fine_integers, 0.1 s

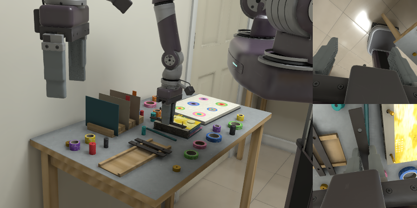R 308 -267 72, 0 1 -100, -50 -87 -1, 17. L 466 339 361, 0 0 -100, 0 -100 0, 94. Base. Camera 284 873 515, 6 -95 -32, -99 -8 6
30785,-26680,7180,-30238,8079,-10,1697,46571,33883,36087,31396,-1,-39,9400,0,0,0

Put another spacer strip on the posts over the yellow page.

29654,-30303,7804,-30391,7836,18,0,46561,33852,36107,31407,-1,-16,9400,-3,0,1
